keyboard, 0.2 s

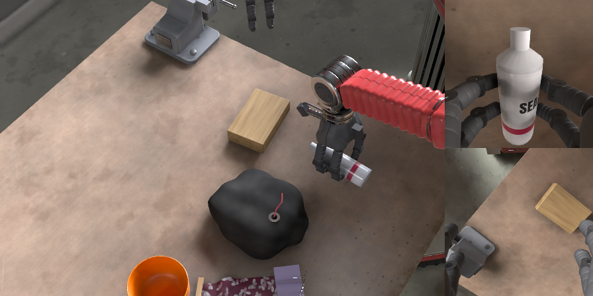R 2 840 977, 0 100 0, 14 0 -99, 126, tips 18 -74 147, 18 74 147, -18 74 147, -18 -74 147. L 162 1043 695, 9 99 -7, 61 0 79, 34, tips 18 25 146, 18 -25 146, -18 -26 146, -18 26 146. Camera 1095, -6 81 58, 100 8 0

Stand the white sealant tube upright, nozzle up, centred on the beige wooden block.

L> a11 r24 w10 i5 e1 j6 x15
